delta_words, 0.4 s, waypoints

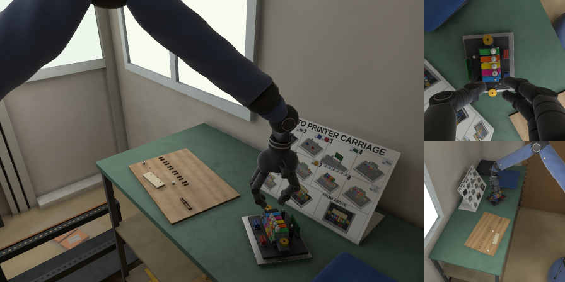R 177 604 761, -3 100 0, -100 -3 -2, 32, tips 0 -28 177, 15 27 178, -15 27 178. Base. Camera 736, 0 47 88, 100 1 0

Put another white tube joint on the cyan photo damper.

R left 70 up 10 away 60 ccw 8 close 16t500509499i500492499m500491499 B500500500
